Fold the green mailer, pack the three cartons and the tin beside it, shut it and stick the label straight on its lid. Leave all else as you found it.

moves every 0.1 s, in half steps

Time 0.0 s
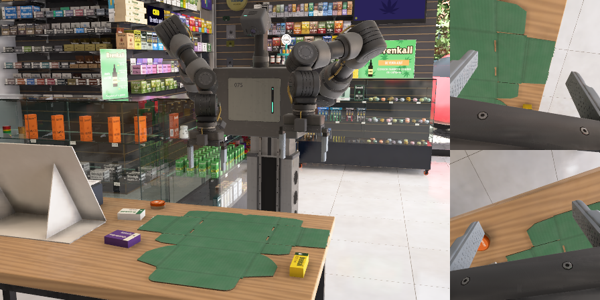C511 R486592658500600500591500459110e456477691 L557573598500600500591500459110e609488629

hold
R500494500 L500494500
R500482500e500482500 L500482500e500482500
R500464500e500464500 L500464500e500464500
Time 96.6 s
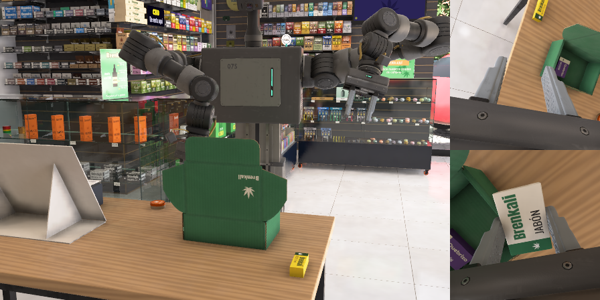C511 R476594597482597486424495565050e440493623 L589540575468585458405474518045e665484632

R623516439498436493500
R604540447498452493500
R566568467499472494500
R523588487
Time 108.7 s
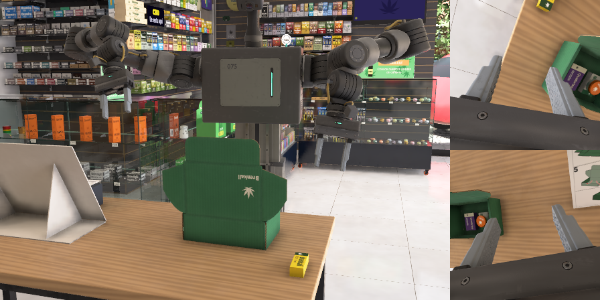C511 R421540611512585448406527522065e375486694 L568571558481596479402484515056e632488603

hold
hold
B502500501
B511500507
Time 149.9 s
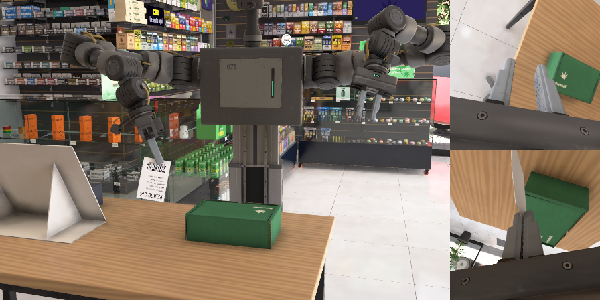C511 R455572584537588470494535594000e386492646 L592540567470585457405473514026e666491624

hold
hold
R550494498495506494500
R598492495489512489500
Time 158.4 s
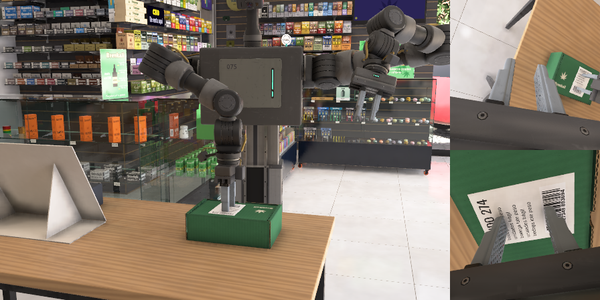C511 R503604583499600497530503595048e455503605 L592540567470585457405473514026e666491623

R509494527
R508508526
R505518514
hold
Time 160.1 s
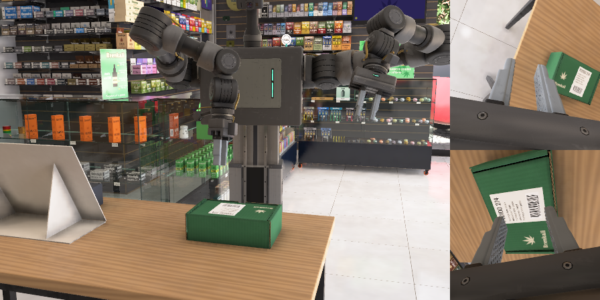C511 R497576598494598480530521593048e448478612 L592540567470585457405473514026e666491623

hold
hold
hold
hold
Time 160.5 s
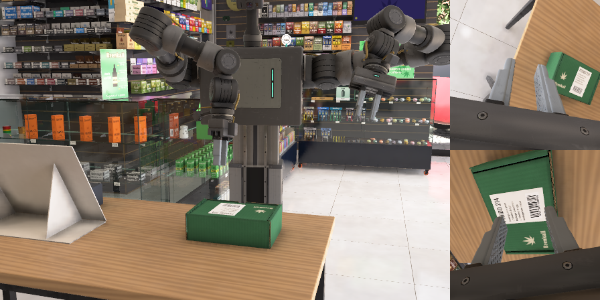C511 R497576598494598480530521593048e448478612 L592540567470585457405473514026e666491623

hold
hold
hold
hold
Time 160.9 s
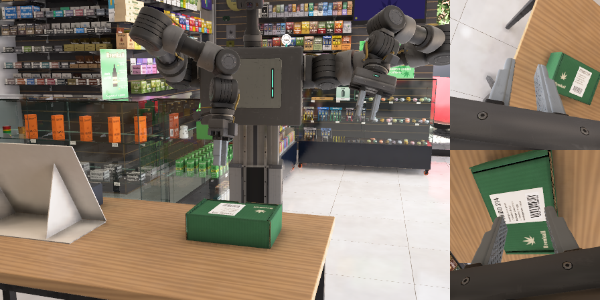C511 R497576597494598480530521593048e448478612 L592540567470585457405473514026e666491623

hold
hold
hold
hold
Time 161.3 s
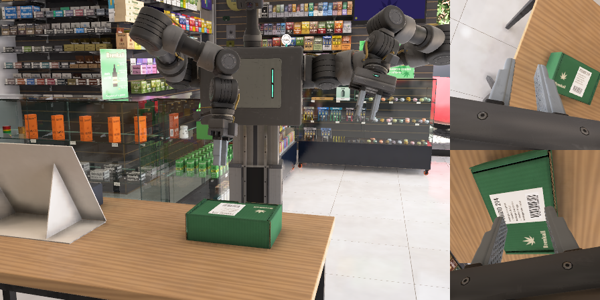C511 R497576598494598480530521593048e448478612 L592540567470585457405473514026e666491623

done
